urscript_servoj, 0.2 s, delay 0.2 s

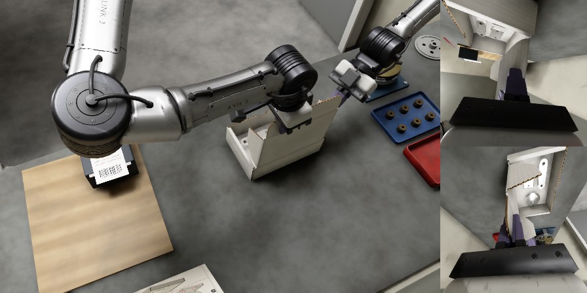R joints 77 31 -99 123 71 -73 3, 373 -46 225, -1 17 -99, -100 -1 1, 3. L joints 46 58 -91 128 45 -25 3, 337 117 157, 21 -73 -65, 96 28 0, 0. Torso joints 470. Base. Camera 715 -377 866, -46 24 -85, 43 90 2
servoj([1.3361, 0.5374, -1.7274, 2.1413, 1.2459, -1.2803, 0.0583]) # right
rq_move(248) # right
servoj([0.8017, 1.0183, -1.5869, 2.2279, 0.7807, -0.4448, 0.0534]) # left
rq_move(255) # left
set_torso([0.470])
set_base([0.000, 0.000, 0.0000])

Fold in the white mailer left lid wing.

servoj([1.3340, 0.5388, -1.7242, 2.1420, 1.2372, -1.2770, 0.0766]) # right
rq_move(255) # right
servoj([0.4678, 0.8873, -1.2919, 2.3107, 0.3047, -0.7398, 0.4894]) # left
rq_move(254) # left
